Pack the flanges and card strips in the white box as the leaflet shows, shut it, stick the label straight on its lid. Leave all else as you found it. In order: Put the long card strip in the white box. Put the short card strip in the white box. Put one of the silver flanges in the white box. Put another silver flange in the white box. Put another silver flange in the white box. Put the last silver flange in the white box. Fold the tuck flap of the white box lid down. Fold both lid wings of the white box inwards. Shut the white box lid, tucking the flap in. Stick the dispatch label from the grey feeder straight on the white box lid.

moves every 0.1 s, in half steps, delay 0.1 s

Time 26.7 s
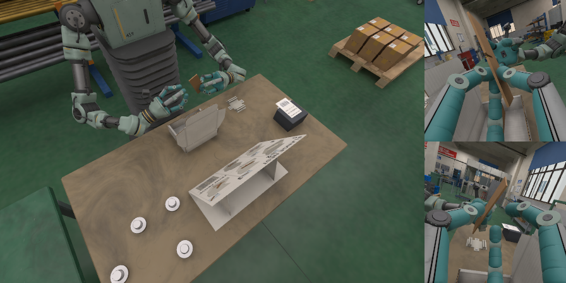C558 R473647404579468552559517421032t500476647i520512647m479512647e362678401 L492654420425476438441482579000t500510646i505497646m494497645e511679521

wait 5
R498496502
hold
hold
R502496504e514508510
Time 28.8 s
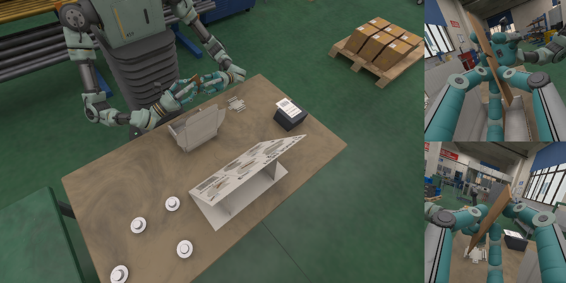C558 R483643411578467553560518422020t500482647i515509647m484509647e374681404 L492654420425476438441483579000t500510646i505497646m494497645e510679521

Rt500505500i495497500m505497500
Rt500505500i495497500m505497500
Rt500505500i495497500m505497500
Rt500505500i495497500m505497500
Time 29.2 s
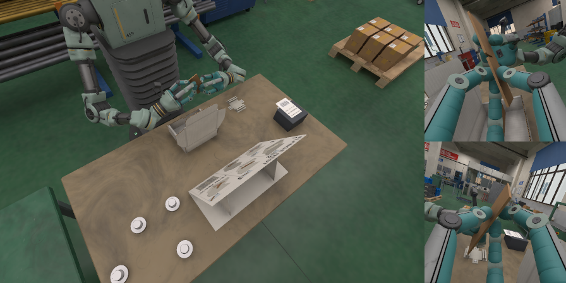C558 R483643411578467553560518422008t500488647i510506647m490506647e374681404 L492654420425476438441483579000t500510646i505497646m494497645e510679521

Rt500500499i499499499m506497499
Rt500506497i492495495m508495495
Rt500517489i479487484m520487484
Rt500527482i470482473m529482473
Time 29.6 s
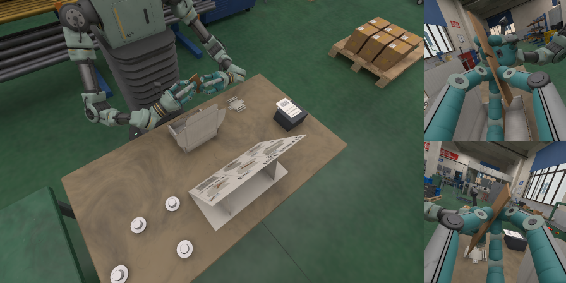C558 R483643411578467553560518422000t500490646i506504646m495504646e374681404 L492654420425476438441483579000t500510646i505497646m494497645e510679521

Rt500529480i468481469m530481470 Lt500489494i486508491m514508491
Rt500527481m531481469 Lt500496498i495503497m505503497
Lt500501500i501500500m499500500
Rm530481470 L498498502t500502500i502499500m498499500
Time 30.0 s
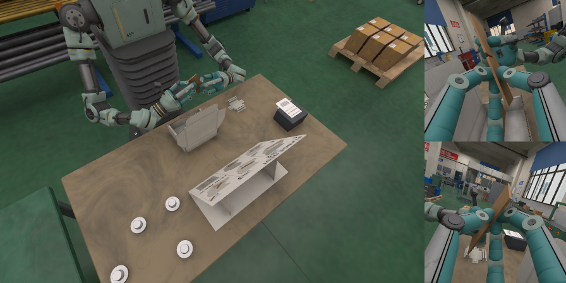C558 R483643411578467553560518422000t500491645i505504645m495504645e374681404 L492654420425476438441483579002t500512646i506496646m494496646e510679521

Lt500503500i503499500m497499500
Lt500504500i503498500m497498500
Lt500509500i510494500m490494500
Lt500507500m491495501
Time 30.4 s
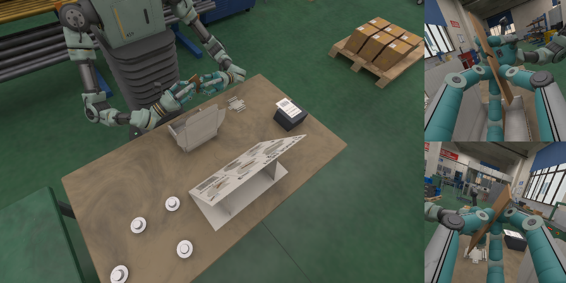C558 R483643411578467553560518422000t500491645i505504645m495504645e374681404 L492654420425476438441483579011t500517646i510494646m490494646e510679521

Lt500504500
Lm496498501
hold
hold
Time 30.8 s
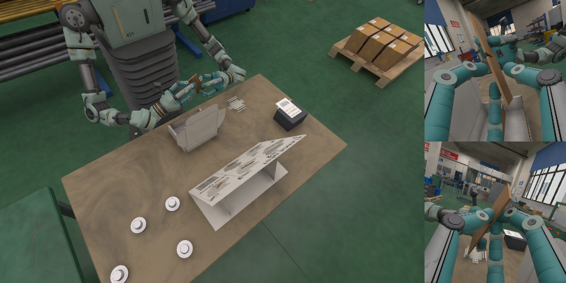C558 R483643411578467553560518422000t500491645i505504645m495504645e374681404 L492654420425476438441483579025t500521646i518490646m482490647e510679521

L500498502
R494498498 L506500508i501500500
R490500496 L514502514e496502500
R484504492498500500500 L522504522500500498500e494506502
R480506488496498500500 L526506524498498494500e496502504
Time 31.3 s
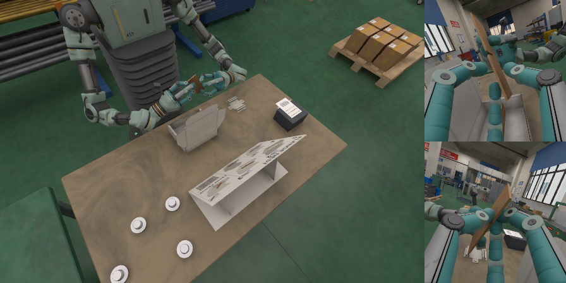C558 R482644410578468553560517422000t500491645i505504645m495504645e373680404 L495655422425476438441483579026t500521646i518490646m482490647e510679522

R480512486488494500500 L524506522496498486500e506496506
R484514486480490502500 L520504516492496478500
R490516492472484502500 L512502508487496468500
R496516494466482503500 L506500500485494462500t500501500i501499500m499499500
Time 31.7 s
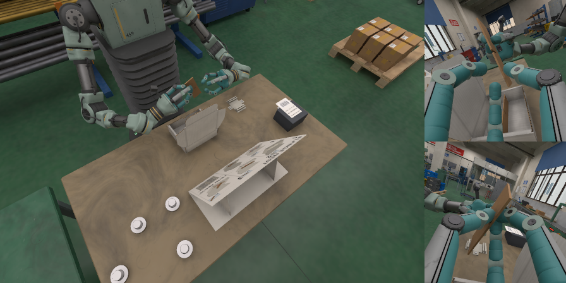C558 R479647408575474560564510424000t500491645i505504645m495504645e372677400 L499657425424482438438493578026t500521646i518490646m482490647e511678523

R498518494462480503500 L502496496485496458500
R498518496460480503500 L502496496485496458500
R498518496460480503500 L504496496487500458500
R498516498460480503500 L504496496487500458500
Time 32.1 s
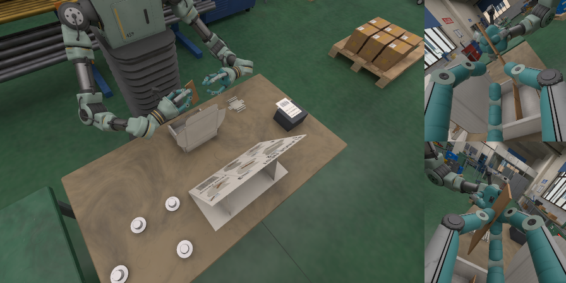C558 R479652407566493575574492433000t500491645i505504645m495504645e376670392 L500657424422498437438519576028t500522646i519489646m481489647e514676522

R498516496460480505500 L506496494487502456500
R498516496460480505500 L508498492487504456500
R498518496460480505500 L510498490487506458500
R498518498460480503500 L510498490487508458500
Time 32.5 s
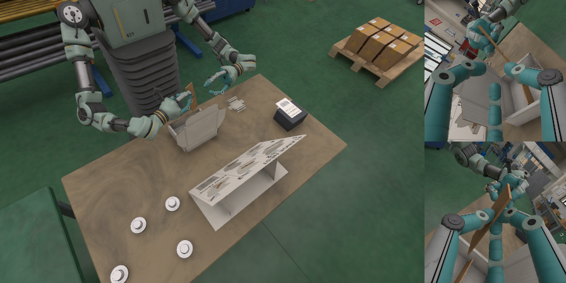C558 R479655406558511581581480445000t500491645i505504645m495504645e381662386 L501657422422512438446538575028t500522646i519489646m481489647e518672519

R498518498460480503500 L510498490485508458500
R498518498460480505500 L512498490485510458500
R498516498460480505500 L512500488485512460500
R498516498460480505500 L514498488485514460500
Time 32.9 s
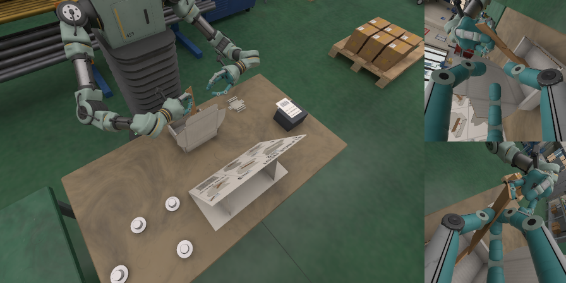C558 R479660406546535582588470464000t500491645i505504645m495504645e386654382 L504658420424528442466558573028t500522646i519489646m481489647e522668515

R498518498460478503500 L516500486485514460500e513478458
R498518498460478503500 L516500486483516460500
R498516498460480503500 L518500486483516462500
R498516500460480503500 L518500486483518462500
